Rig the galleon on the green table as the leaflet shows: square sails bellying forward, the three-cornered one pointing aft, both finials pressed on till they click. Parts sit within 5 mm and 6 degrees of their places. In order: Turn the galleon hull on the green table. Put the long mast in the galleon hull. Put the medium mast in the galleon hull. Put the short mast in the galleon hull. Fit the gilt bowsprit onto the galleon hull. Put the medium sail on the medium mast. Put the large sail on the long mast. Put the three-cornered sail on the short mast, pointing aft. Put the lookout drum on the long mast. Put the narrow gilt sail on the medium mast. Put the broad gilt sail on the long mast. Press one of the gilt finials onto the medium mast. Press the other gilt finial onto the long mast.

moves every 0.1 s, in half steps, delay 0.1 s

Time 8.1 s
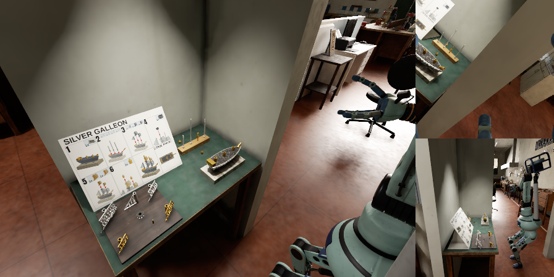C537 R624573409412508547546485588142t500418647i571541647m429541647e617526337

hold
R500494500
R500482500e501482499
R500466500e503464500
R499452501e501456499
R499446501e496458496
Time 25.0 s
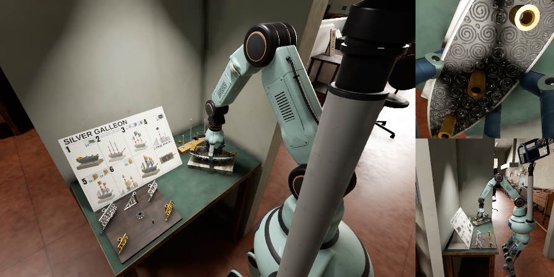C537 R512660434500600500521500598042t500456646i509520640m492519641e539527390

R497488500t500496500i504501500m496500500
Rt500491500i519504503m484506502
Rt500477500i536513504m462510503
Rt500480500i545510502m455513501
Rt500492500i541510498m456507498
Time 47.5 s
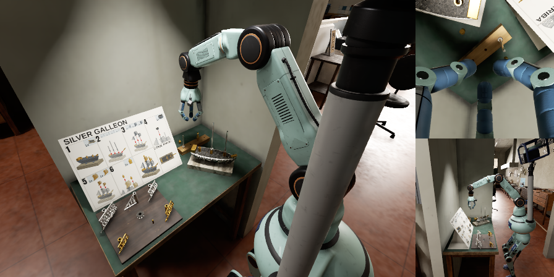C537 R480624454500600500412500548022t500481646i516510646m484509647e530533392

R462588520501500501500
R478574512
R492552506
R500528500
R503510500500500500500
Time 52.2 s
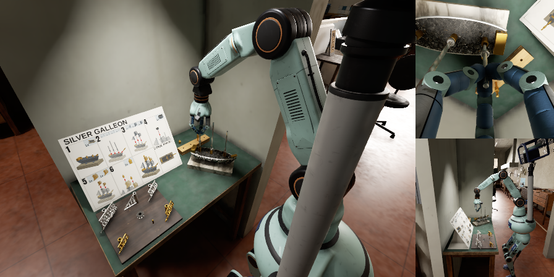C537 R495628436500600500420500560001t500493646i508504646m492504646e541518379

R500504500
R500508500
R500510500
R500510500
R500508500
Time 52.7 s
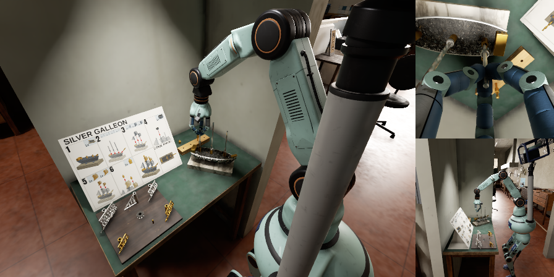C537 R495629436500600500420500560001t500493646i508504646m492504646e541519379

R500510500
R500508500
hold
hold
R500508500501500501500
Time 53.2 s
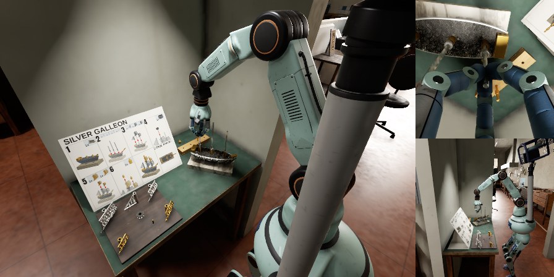C537 R495631436500600500420500560001t500493646i508504646m492504646e540519380

R501516499503500503500
R503520500
R503518500501500501500
hold
hold
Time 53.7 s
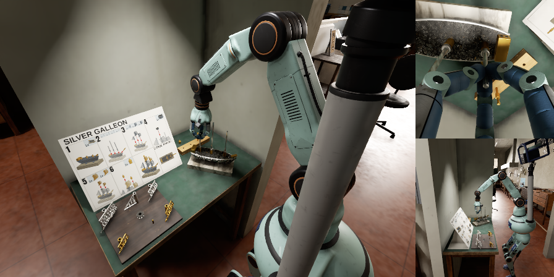C537 R496635436499600501420498560001t500493646i508504646m492504646e540520381

R500500500
hold
Rt500506497i491497495m508495495
Rt500502499i497499498m503498498
Rt500499500i501500500m499501500
Rt500497500i503501500m497502500
Rt500495500i504502500m496502500
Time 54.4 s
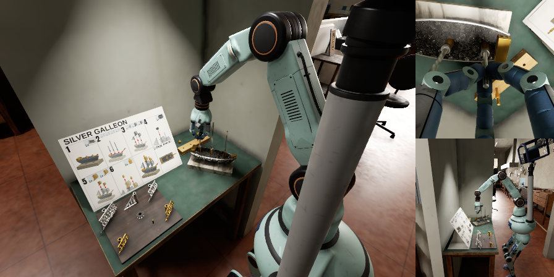C537 R496635436499600502420498560003t500492646i509505646m491505647e540520381

Rt500489500i509505500m492505500
Rt500491500i506504500m494504500
hold
Rm498501500
hold
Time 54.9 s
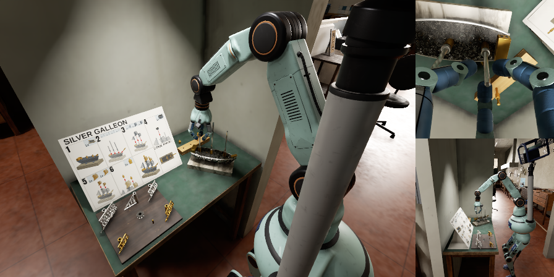C537 R496635436499600502420498560021t500481646i516509646m484509647e540520381

hold
hold
R500496500
R500478500
R500456500
R500440500
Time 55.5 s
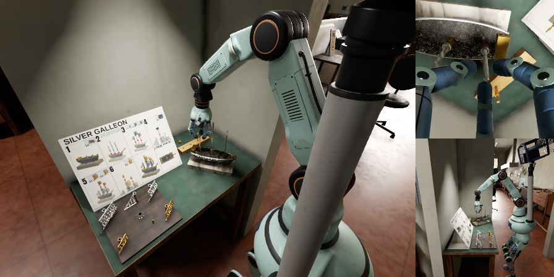C537 R496632436498600502420498560022t500481646i516509646m483510647e540519380

R499434504
R498432517
R497438533
R493460551
R491488568
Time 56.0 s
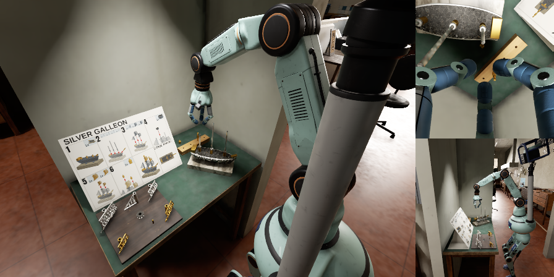C537 R495614443498600502420498560022t500481646i516509646m483510647e543517378

R490518581499498499500
R490542584
R490560581
R490568573500500500500
R491576565
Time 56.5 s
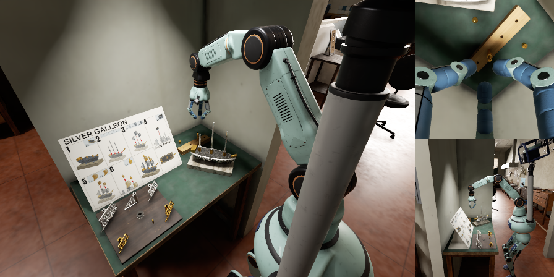C537 R493626464500600500420500560022t500481646i516509646m483510647e537532395

R493582557
R494582544
R497578530
R496566516501500499500
R497546506
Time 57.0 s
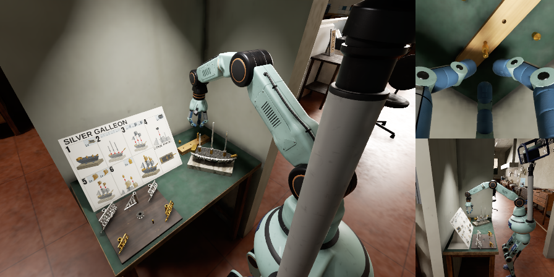C537 R492645474500600500420500560022t500481646i516509646m483510647e533546405

R499524501
hold
R501500499
hold
R499502499i499500500m501499500
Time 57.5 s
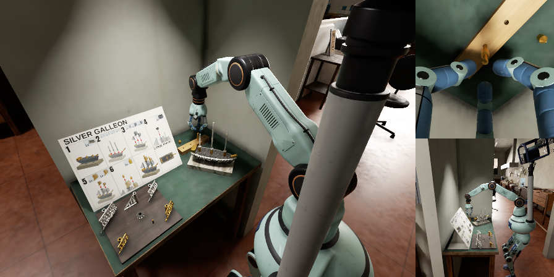C537 R492650475500600500420500560022t500481646i516509646m483510647e532550407

R499516499500498500500t500504499i495497498m506497498
R499532499t500501500i499500500m501499500
R500542500m499500500
R500546500i502501501
R500538500
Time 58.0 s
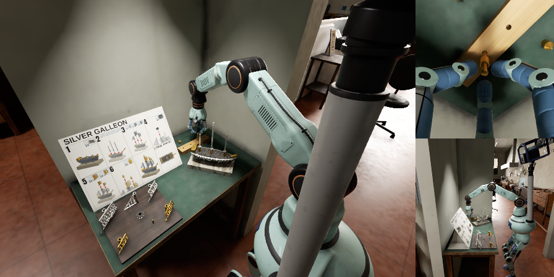C537 R492657474501600500419501559019t500482646i515509646m485508646e531553408

R500526500
R500514500
hold
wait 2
Rt500504500i496498500m504498500
hold
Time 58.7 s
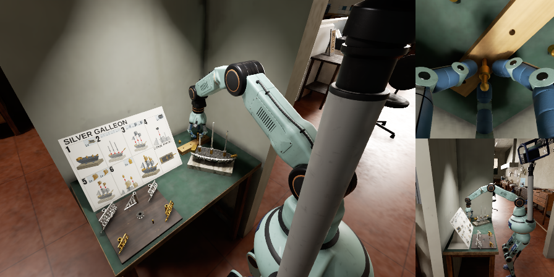C537 R492662474500600500419500559021t500482646i515509646m484509646e530556409

Rt500504500m504498500
Rt500504500i496497500m504498500
Rt500504500i496498500m504498500
Rt500504500i496497500m504498500
Rt500501499i498499499m502499499
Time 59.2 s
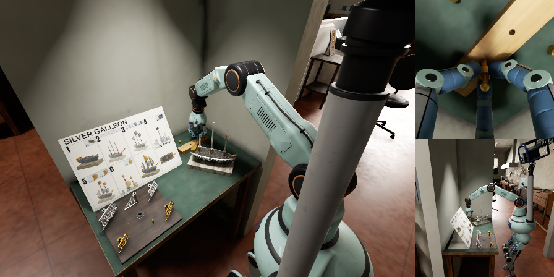C537 R492662474500600500419500559009t500488647i511506647m489506647e530556409

Rt500504497i494496496m506497496
Rt500507496i490494494m510494494
Rt500508496i489494493m511494493
R500490500
R500470500
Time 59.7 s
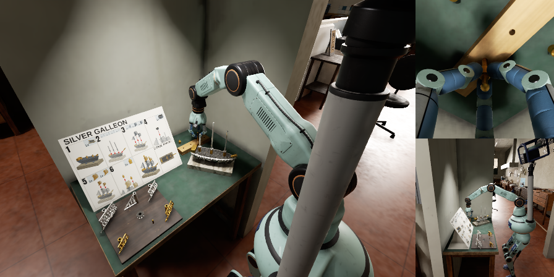C537 R492662474500600500419500559007t500488646i510506646m490505646e530556409

R500450494i490494494
R497440483m510495495
R496430472
R500418462
R507410454
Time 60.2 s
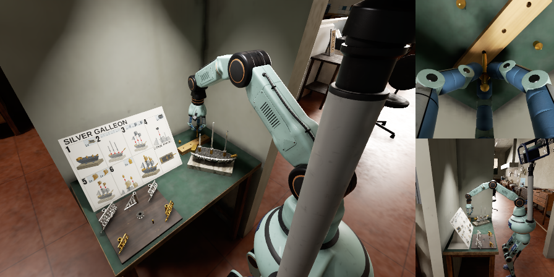C537 R491646470500600500419500559007t500488646i510505646m490505646e532547405

R512408449499500501500
R521410448
R529414448499500501500
R536418446500502503500
R545420446502502504500
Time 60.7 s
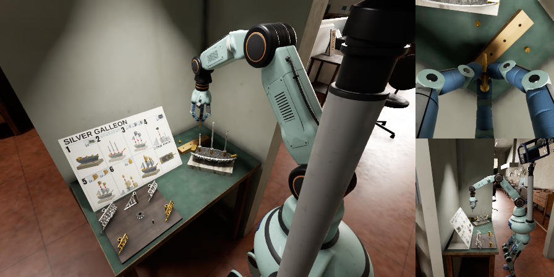C537 R497620455498600501420497559007t500488646i510505646m490505646e542523387

R553428446500500506500
R562434446499500507500
R569440447499502510500
R576446448500502511500
R582456448502502515500
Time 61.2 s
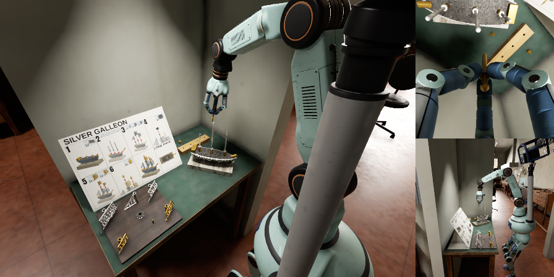C537 R514602440489599503421489560007t500488646i510505646m490505646e557508366

R587466448502504518500
R593480450504504523500
R596492453504504525500
R595508457504504528500
R592526460504504531500
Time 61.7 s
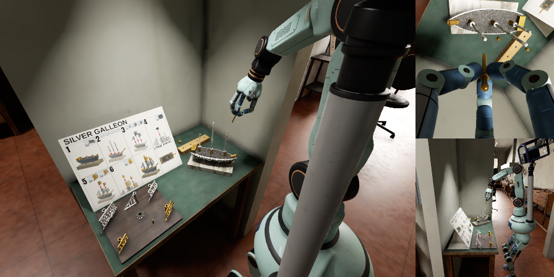C537 R538598426467594508428469562007t500488646i510505646m490505646e568502343

R584546469504504534500
R574562476504504534500
R560578485505504532500
R545594490505504532500
R530602498504504534500
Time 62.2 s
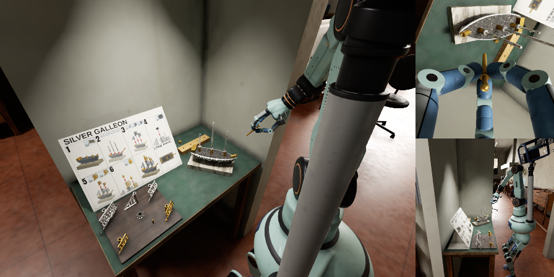C537 R554613420441580514443447563007t500488646i510505646m490505646e568502350

R514602505504504534500
R503598508505504532500
R496590507504504531500
R490572507504502525500
R485548508502502515500
